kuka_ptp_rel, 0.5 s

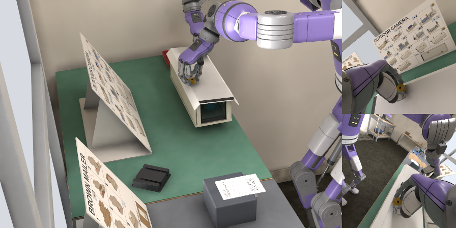R joints 90 66 -65 103 113 -76 -58, 434 -225 124, -1 -1 -100, -1 100 -1, 18, tips 14 29 124, 24 62 125, 6 62 125, -10 40 62. L joints 120 12 -103 98 60 -85 103, 526 -35 124, 0 0 -100, -97 -23 0, 18, tips 16 -29 124, 24 -62 126, 6 -61 125, -10 -41 64. Torso joints 464. Base. Camera 900 1457 959, -17 -83 -53, -97 23 -6

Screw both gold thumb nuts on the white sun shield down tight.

R: PTP_REL {A1 -2.29, A2 9.28, A3 -1.70, A4 22.19, A5 -38.40, A6 14.48, A7 72.95}
R: GRIP(2.9)
R: SET_ring({ring_x 0.0, ring_y 1.0, ring_z -2.7})
L: PTP_REL {A1 -1.82, A2 12.48, A3 0.80, A4 -0.32, A5 14.77, A6 33.04, A7 -62.50}
L: GRIP(1.6)
L: SET_thumb({thumb_x -1.0, thumb_y -1.3, thumb_z -0.4})
L: SET_index({index_x 0.6, index_y 3.6, index_z -1.1})
L: SET_middle({middle_x 0.8, middle_y 2.1, middle_z -0.6})
L: SET_ring({ring_x 0.0, ring_y -0.5, ring_z -4.5})
SET_torso({t1 1.4})
